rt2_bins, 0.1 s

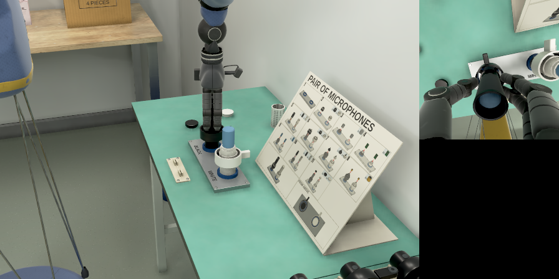R 638 -170 910, -1 0 -100, -35 -94 0, 45, tips 0 -35 177, 15 33 178, -15 33 178. Base. Camera 138 -1417 1576, 32 82 -48, 93 -37 0

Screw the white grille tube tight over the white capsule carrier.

0 128 128 131 128 128 128 174 128 125 128 128 132 128 128 132 128 128 128 128
